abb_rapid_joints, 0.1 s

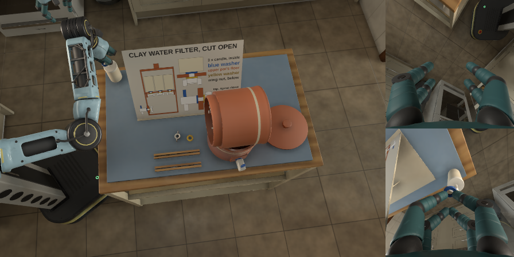R joints 59 19 -58 91 53 -97 -60, 527 -41 1027, 20 11 -97, -46 89 1, 7, tips 18 -11 130, 19 12 130, -19 4 130, -19 -7 130. L joints 80 51 -82 96 84 -91 44, 504 241 1034, 1 0 -100, -100 0 -1, 58, tips 19 37 131, 19 -37 131, -19 -37 131, -19 37 131. Torso joints 794. Base. Camera 393 -693 1941, 20 25 -95, 76 -65 0
T_ROB_R: MoveAbsJ [59.2,19.0,-58.0,91.2,53.1,-97.5,-60.1], vmax, fine, tool0;
T_ROB_R: g_MoveTo 6.6;
T_ROB_R: Set_thumb [18.1,-10.7,129.7];
T_ROB_R: Set_index [18.6,12.1,130.1];
T_ROB_R: Set_middle [-18.6,3.6,130.5];
T_ROB_R: Set_ring [-18.6,-7.0,130.4];
T_ROB_L: MoveAbsJ [80.3,51.3,-81.8,96.2,83.6,-90.6,44.2], vmax, fine, tool0;
T_ROB_L: g_MoveTo 58.0;
T_ROB_L: Set_thumb [18.9,37.2,131.2];
T_ROB_L: Set_index [18.6,-37.1,131.2];
T_ROB_L: Set_middle [-18.6,-37.0,131.1];
T_ROB_L: Set_ring [-18.6,36.9,130.9];
Set_torso [793.6];
Set_base [0.0,0.0,0.0];

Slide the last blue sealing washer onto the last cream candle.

T_ROB_R: MoveAbsJ [59.5,13.2,-60.3,83.1,48.1,-93.7,-55.5], vmax, fine, tool0;
T_ROB_R: g_MoveTo 0.0;
T_ROB_R: Set_thumb [18.2,-1.3,125.6];
T_ROB_R: Set_index [18.6,-3.9,122.2];
T_ROB_R: Set_middle [-18.6,-14.3,120.5];
T_ROB_R: Set_ring [-18.6,10.9,121.3];
T_ROB_L: MoveAbsJ [80.3,51.3,-81.8,96.3,83.7,-90.6,44.3], vmax, fine, tool0;
T_ROB_L: g_MoveTo 58.5;
T_ROB_L: Set_thumb [18.9,37.3,131.2];
T_ROB_L: Set_index [18.6,-37.5,131.0];
T_ROB_L: Set_middle [-18.6,-37.3,131.2];
T_ROB_L: Set_ring [-18.6,37.2,131.0];
Set_base [-0.1,-0.1,0.0];
